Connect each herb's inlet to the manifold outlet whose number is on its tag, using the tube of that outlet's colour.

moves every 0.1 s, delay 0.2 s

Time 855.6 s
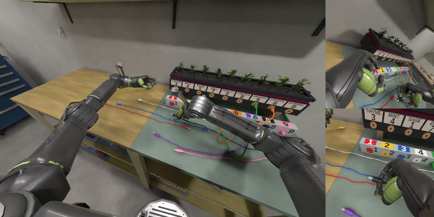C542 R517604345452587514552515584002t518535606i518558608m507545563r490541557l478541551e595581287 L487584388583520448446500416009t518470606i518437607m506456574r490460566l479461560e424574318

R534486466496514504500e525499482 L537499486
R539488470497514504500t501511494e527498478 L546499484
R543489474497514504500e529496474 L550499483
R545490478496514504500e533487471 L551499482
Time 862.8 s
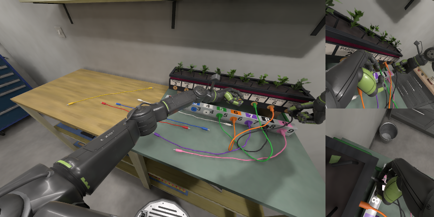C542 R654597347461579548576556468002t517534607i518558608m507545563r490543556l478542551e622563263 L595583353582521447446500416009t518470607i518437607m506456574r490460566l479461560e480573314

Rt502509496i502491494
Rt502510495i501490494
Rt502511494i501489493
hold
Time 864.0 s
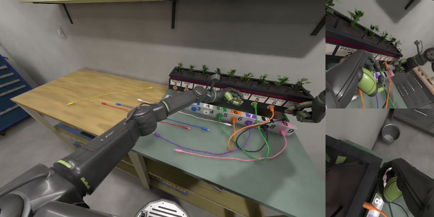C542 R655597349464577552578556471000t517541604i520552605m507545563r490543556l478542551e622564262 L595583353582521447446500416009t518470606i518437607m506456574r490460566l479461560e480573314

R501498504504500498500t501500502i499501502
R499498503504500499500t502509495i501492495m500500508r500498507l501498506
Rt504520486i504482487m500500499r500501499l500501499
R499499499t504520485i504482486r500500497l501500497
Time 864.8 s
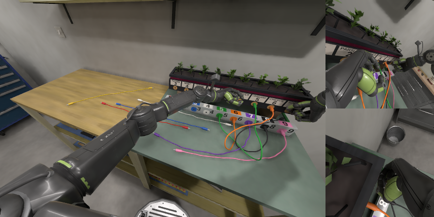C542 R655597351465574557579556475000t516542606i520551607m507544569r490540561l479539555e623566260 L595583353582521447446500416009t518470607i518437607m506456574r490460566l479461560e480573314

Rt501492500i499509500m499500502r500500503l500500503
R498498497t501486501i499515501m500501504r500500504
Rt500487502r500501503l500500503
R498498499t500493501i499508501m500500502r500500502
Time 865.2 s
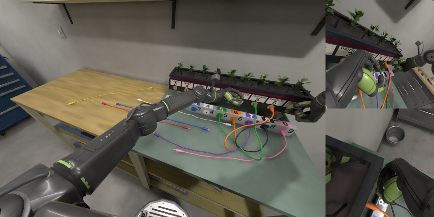C542 R655597351465574557579556475001t517535605i519559607m506544570r490540563l479540557e623566260 L595583353582521447446500416009t518470607i518437607m506456574r490460566l479461560e480573314

Ri499502500m500499503r500500502
Rl500500501
R499496497t500501500i500499500
R502488491
R505482483
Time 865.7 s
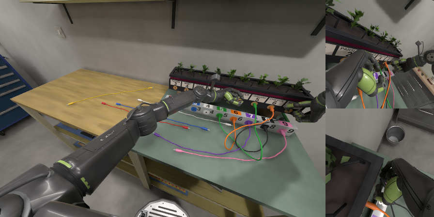C542 R655597350465574557579556475011t517528606i518566608m506543574r490540566l479539559e623566259 L595583353582521447446500416009t518470606i518437607m506456574r490460566l479461560e480573314

R503481474i500499500
R499484473
R498490483
hold
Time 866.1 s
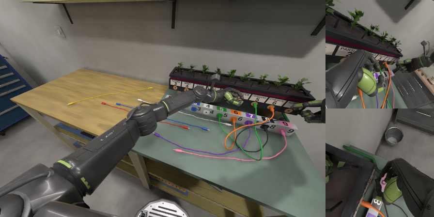C542 R657590342466574557579556475010t517529606i518565608m506543575r490541566l479539560e627564251 L595583353582521447446500416009t518470606i518437607m506456574r490460566l479461560e480573314

hold
hold
hold
R496506499498500498500t500502500i500498500
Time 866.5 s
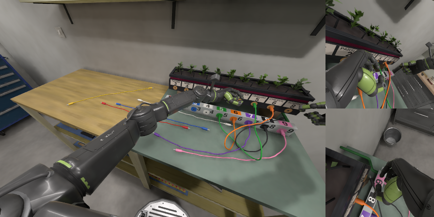C542 R657589340465574557579556475009t517529606i518565608m506543575r490541566l479539560e627564250 L595583353582521447446500416009t518470606i518437607m506456574r490460566l479461560e480573314

R492514501496501496500t500502499i500497499m500500499
R490518505495502494500t501508497i501492497m500500497r500500498l500500498
R491517506494502493500t501503499i501497499m500500499r500500499l501500500
R493515506495501494500t501507497i501493497m500500498r500500497l500500498
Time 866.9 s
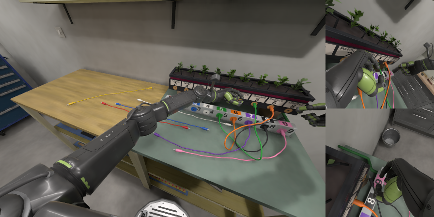C542 R655593341469578554581552472007t517531606i518562607m506543574r490541566l479539559e626566252 L595583353582521447446500416009t518470607i518437607m506456574r490460566l479461560e480573314

R495510505497500496500t500497502i499504502m500500502r500500501l500500501
R498504502i499504502
hold
hold
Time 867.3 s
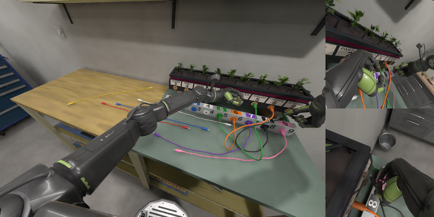C542 R653600343476583550584544468001t518535605i518559606m507543573r490540565l479539559e625568254 L595583353582521447446500416009t518470607i518437607m506456574r490460566l479461560e480573314

R498498499
Rt500505500i501495500
hold
Ri501495500
Ri500495500
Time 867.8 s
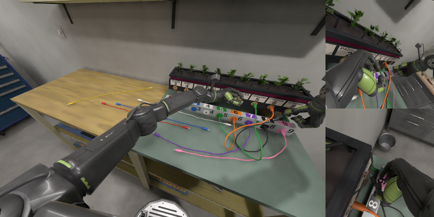C542 R653600344476583550584544468002t518534607i518560608m507543574r490541566l478539559e625568255 L595583353582521447446500416009t518470606i518437607m506456574r490460566l479461560e480573314

Ri500495500
Ri500495500
Rt500502500
Rt500504500
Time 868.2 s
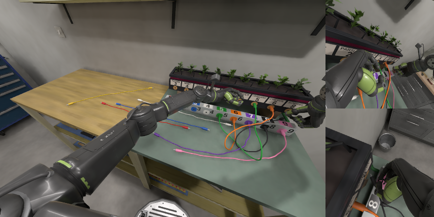C542 R653600343476583550584544468000t518537606i519554608m507543574r490541566l478539559e625568254 L595583353582521447446500416009t518470606i518437607m506456574r490460566l479461560e480573314

Rt500504500
Rt500505500
Rt500503498i501495498m500500499
Rt500502498i501496498m500500497r500500497l500500498
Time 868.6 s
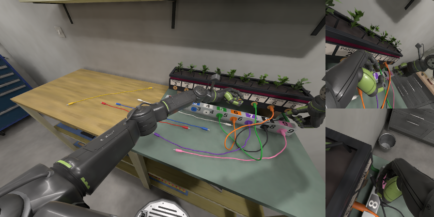C542 R653600343476583550584544468000t518540607i519552609m507543574r490541566l478539559e625568254 L595583353582521447446500416009t518470606i518437607m506456574r490460566l479461560e480573314

hold
Rm500500497r500500497l501500497
Rm500500497r500500497
Rr500501498l500501498
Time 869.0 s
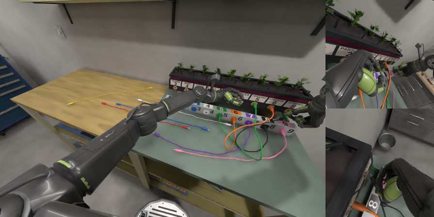C542 R653600343476583550584544468000t517540606i519551608m507543571r490541563l478539557e625568254 L595583353582521447446500416009t518470607i518437607m506456574r490460566l479461560e480573314

Rm500501498
hold
R498497499t500502499
R498495500i500498499
R498495502r500500499
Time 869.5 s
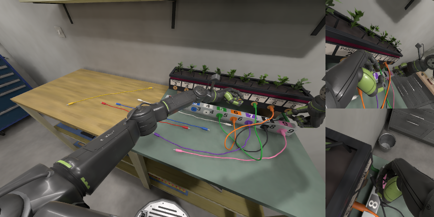C542 R653600343476583550584544468000t517540606i519551608m507544568r490541561l478540555e625568255 L595583353582521447446500416009t518470607i518437607m506456574r490460566l479461560e480573314

R499497503
R499498504
R499498504t500501499
R500498504
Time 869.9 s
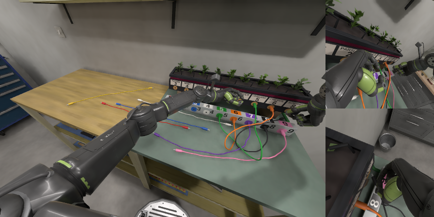C542 R653599345475583550584544468000t517540606i519551608m507544568r490541560l478540555e624567256 L595583353582521447446500416009t518470607i518437607m506456574r490460566l479461560e480573314

R500498504
hold
hold
hold
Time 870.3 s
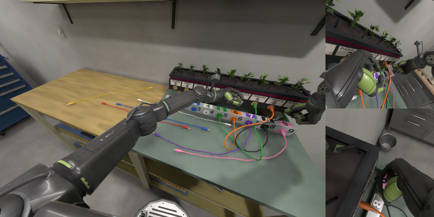C542 R653599347476583550584544468000t517539606i519551608m507544568r490541560l478540555e623567259 L595583353582521447446500416009t518470607i518437607m506456574r490460566l479461560e480573314

R497498498t500501499i500500499r500500501
R497498497t500496500i499506500m500500502r500500502l500500501
Rt500491502i498512500m499501503r499501503l500500502
R498498499t500490501i498513500m499501503r499501503
Rt500493500m500500502r500500502l500500502
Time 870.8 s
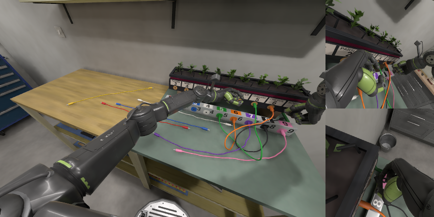C542 R653599346476583550584544468000t517538606i519554608m507544569r490541562l478540556e624567258 L595583353582521447446500416009t518470607i518437607m506456574r490460566l479461560e480573314

Rm500500502r500500502
Ri500501500r500499501
R499497498m500500502r500499501
R501489493r500499501l501499501
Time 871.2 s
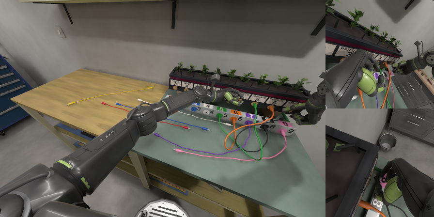C542 R653599347476583550584544468011t517529606i517566608m506545572r490542565l478540558e624567258 L595583353582521447446500416009t518470606i518437607m506456574r490460566l479461560e480573314

R503481486t500501500m500499501
R501479478m500499501
R498481473
R497488481e507493485
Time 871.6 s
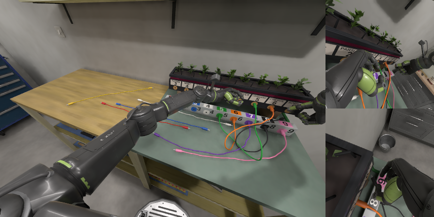C542 R654593341476583550584544468010t517530606i518566608m506544574r490541566l479539559e626565253 L595583353582521447446500416009t518470607i518437607m506456574r490460566l479461560e480573314

Re502496496
hold
hold
hold
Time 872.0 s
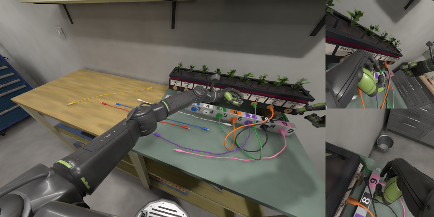C542 R653590337476583550584544468009t517530606i518566608m506543574r490541566l479539559e628564249 L595584353582521447446500416009t518470607i518437607m506456574r490460566l479461560e480573314

R498498498
R494502496500501500500t500498500i500501500
R486511493
R480512495499504497500
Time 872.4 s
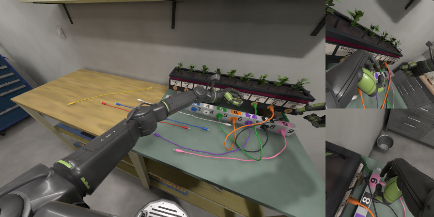C542 R653591336476583550584544467010t517530606i518566608m506543574r490541566l479539559e628564249 L595583353582521447446500416009t518470607i518437607m506456574r490460566l479461560e480573314

R477505501497509492500
R483490511496513489500
R496472522497514488500i500499500
R506472527497514488500
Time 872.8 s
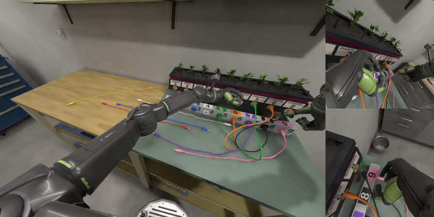C542 R646593337491587549583534456012t517528606i518567608m506543574r490541566l479539559e626566252 L595583353582521447446500416009t518470606i518437607m506456574r490460566l479461560e480573314

R509488527496514489500
R507509519496513489500
R502528508497513488500
R500535501498510491500e491513508
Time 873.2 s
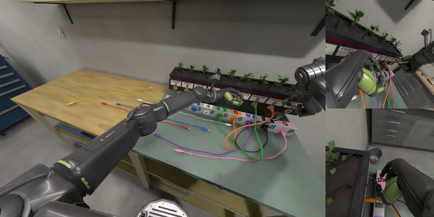C542 R650588348515589543576518438011t517528606i518566608m506543574r490541566l479539559e618563269 L595584353582521447446500416009t518470607i518437607m506456574r490460566l479461560e480573313

R499531499
R499518498500501499500
R498508498
hold
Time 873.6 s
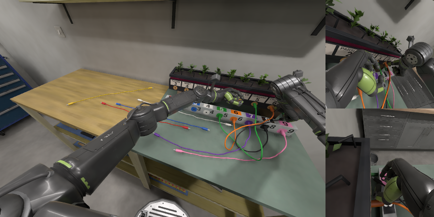C542 R651601348526588540571510430010t518529606i518566608m506543574r490541566l479539559e615568271 L595583353582521447446500416009t518470606i518437607m506456574r490460566l479461560e480573314

hold
hold
R500505498500496500500
R502511497500494500500t498497501
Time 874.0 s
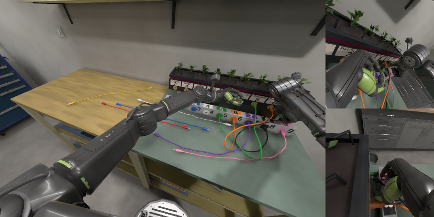C542 R651601348526588540571511430010t518530606i518566608m506543574r490541566l479539559e615568271 L595583353582521447446500416009t518470606i518437607m506456574r490460566l479461560e480573314

R502514496500495500500
R500513497500496500500
R500511498
R499507499t501501500
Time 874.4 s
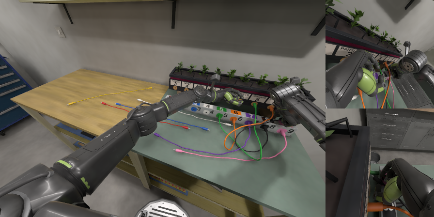C542 R652608347523588542576511436012t517527607i518566608m506543574r490541566l479539559e617571267 L595583353582521447446500416009t518470607i518437607m506456574r490460566l479461560e480573314

R498505499
Rt501501499
hold
R498504500i499502502
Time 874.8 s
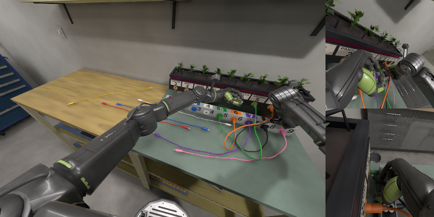C542 R652609347524588542576510436011t517528607i518564606m506543574r490541566l479539559e618572267 L595583353582521447446500416009t518470607i518437607m506456574r490460566l479461560e481573314

Rt500505500i499497502
R498503500
R498502500i500497502
Rt500503500i500497501
R497502501t500497500i500496501
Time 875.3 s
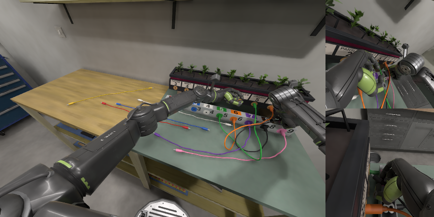C542 R653609347524588542576510436006t517532606i518562607m506543574r490541566l479539559e618572268 L595583353582521447446500416009t518470606i518437607m506456574r490460566l479461560e481573314

Rt500500499i500499500m500500499
Rt501504497i501496498m500500497r500500497l500500498
Rt501509495i501495497
Rt501508496m500500497r500500497l501500497
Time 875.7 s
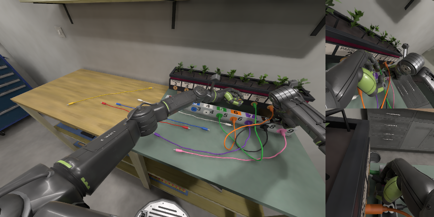C542 R652609347523588542576510436005t517531606i518559606m506543574r490541566l479539559e617572267 L595583353582521447446500416009t518470607i518437607m506456574r490460566l479461560e481573314

Rt501508497i501493498m500500497r500500497
Rm500500497l501501498
R498501500500500500500t501508497i501492497m500500497r500500497l500501498
R498499500t501509496i502491496m500500497l500500498
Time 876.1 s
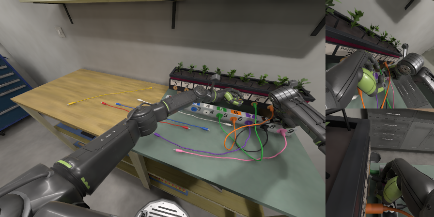C542 R652609347523588542576510436002t518534605i519559606m506544570r490541562l479539556e617572267 L595583353582521447446500416009t518470607i518437607m506456574r490460566l479461560e480573314

R498498500m500500497r500501497l500500498
R498497500t501509496i502491496m500500497l500501498
R498497499t501506498i500493497m500500497r500501497l500501498
Rt500503500i499496499m500500497l500501498
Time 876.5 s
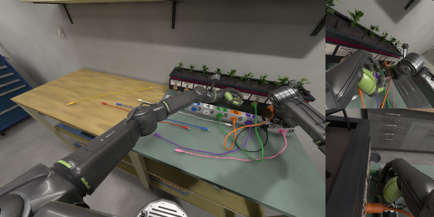C542 R652609347523588542576510436001t518535605i520559607m506544566r490541559l479540553e617572267 L595583353582521447446500416009t518470607i518437607m506456574r490460566l479461560e480573314

Rm500501498r500501498
Rt501504499l500501499
Ri501495498
R499496499
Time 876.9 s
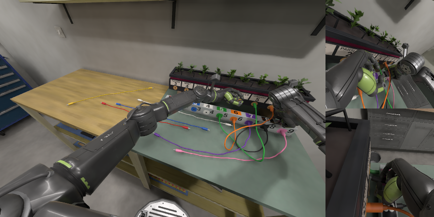C542 R652608347523588542576510436002t517534606i518559608m506544563r490542556l478541551e617572267 L595583353582521447446500416009t518470607i518437607m506456574r490460566l479461560e480573314

R499487499501499502500
R499476499502497504500
R499468499503495508500
R499464497504493512500
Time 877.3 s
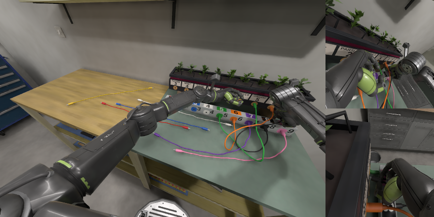C542 R652605347521588543577512437002t517534606i518558608m506545563r490542556l478542551e618570266 L595583353582521447446500416009t518470606i518437607m506456574r490460566l479461560e480573314

R497463492505491514500
R495468486506491514500t500506497i501494497r499501500e513486481
R492482477506491515500e516493472
R491497472505491515500
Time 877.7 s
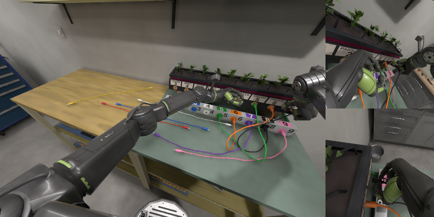C542 R650590345500587549579530447002t518534606i518558608m506545563r490542556l478542551e623564261 L595583353582521447446500416009t518470607i518437607m506456574r490460566l479461560e480573314

R498513480505491514500t500508496i501493496
R505523492504492512500t501509496i502492496
R508524501502495508500t501508496i501493496
R507517504501498504500t501506497i501495497
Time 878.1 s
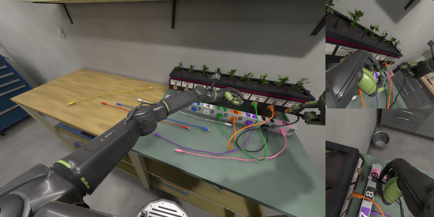C542 R648591337475580554577551461002t517534606i518558608m506545563r489543556l478542551e628566249 L595583353582521447446500416009t518470607i518437607m506456574r490460566l479461560e480573314

R503508502
R500501499
hold
hold
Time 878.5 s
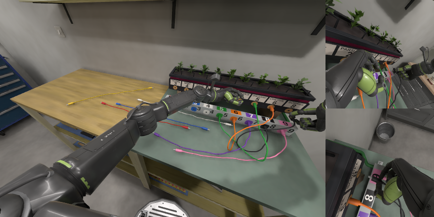C542 R651598338468578554575556464002t518534606i518558608m506545563r489543556l478542551e627567249 L595583353582521447446500416009t518470607i518437607m506456574r490460566l479461560e480573314

R502497506500499500500
R505496512500498500500
R505496513500497500500
R504497510
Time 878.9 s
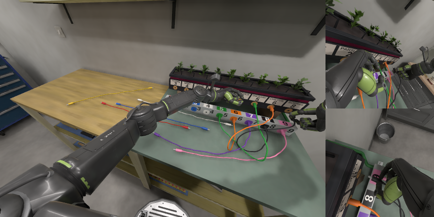C542 R652597340467577554575556465002t518534606i518558608m506545563r489543556l478542551e626567253 L595583353582521447446500416009t518470606i518437607m506456574r490460566l479461560e480573314

R503497506
R501497504
R500498503
R500499503
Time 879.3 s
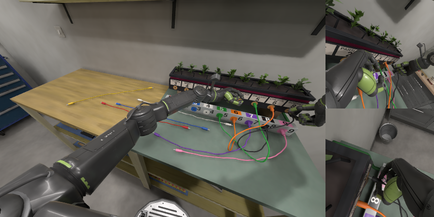C542 R654597344466578553576556467002t518534606i518558608m506545563r489543556l478542551e624566257 L595583353582521447446500416009t518470606i518437607m506456574r490460566l479461560e480573314

R500498503i501494497
Rt501508497i501493497
Rt501509496i501492496
Rt501510495i502491495
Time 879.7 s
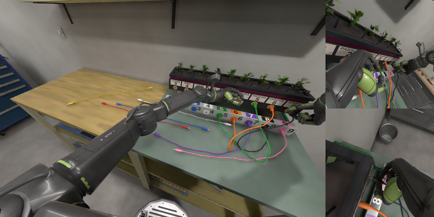C542 R654597346466578553576556467002t517534606i518558608m506545563r489543556l478542551e624565259 L595583353582521447446500416009t518470607i518437607m506456574r490460566l479461560e480573314

Rt502511494i502490494
Ri502489494
Rt502512494
hold
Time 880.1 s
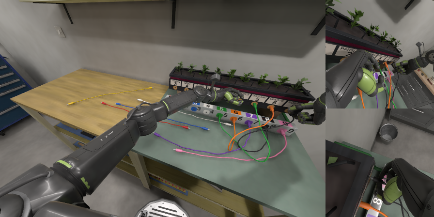C542 R654597346466578553576556467002t517535607i518558608m506545563r489543556l478542551e624565259 L595583353582521447446500416009t518470607i518437607m506456574r490460566l479461560e480573314

Rt502512493
hold
hold
Rt502515492i503486492
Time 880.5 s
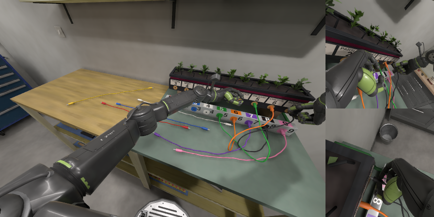C542 R654597346466578553576556467002t517535607i518558608m506545563r489543556l478542551e624565259 L595583353582521447446500416009t518470607i518437607m506456574r490460566l479461560e480573314

Rt504523485i505479485m500500501l501499501
R499498502501500499500t504526481i506477482
R500498505502500499500t504527481i506476482m500501500
R500498507503500499500m500500499
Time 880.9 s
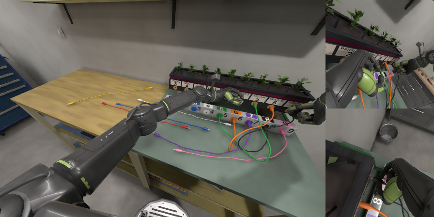C542 R654597346466578553576556467002t517535607i518558608m506545563r489543556l478542551e624565259 L595583353582521447446500416009t518470607i518437607m506456574r490460566l479461560e480573314

R500498509504499499500l500501499
R500498510503499499500t505526480i506475481
R500497510503500499500
R499496511504500499500
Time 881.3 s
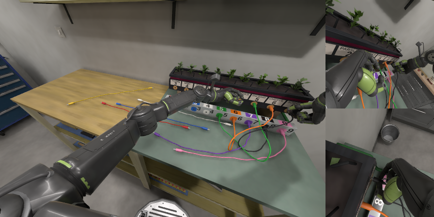C542 R655597348467576556577556469001t515536606i518559609m506545563r489543556l478542551e623566260 L595583353582521447446500416009t518470607i518437607m506456574r490460566l479461560e480573314

R499496512504500498500
R499496511
Rt508524483
R498496510502499500500
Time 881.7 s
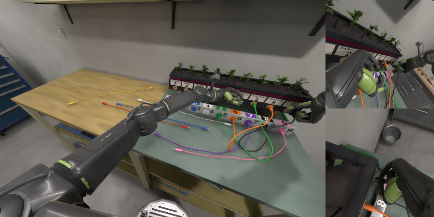C542 R656597351469575558577555470000t513538605i518560609m506545563r489543556l478542551e623566261 L595583354582521447446500416009t518470607i518437607m506456574r490460566l479461560e481573315

hold
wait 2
R497496511
R497497512
hold
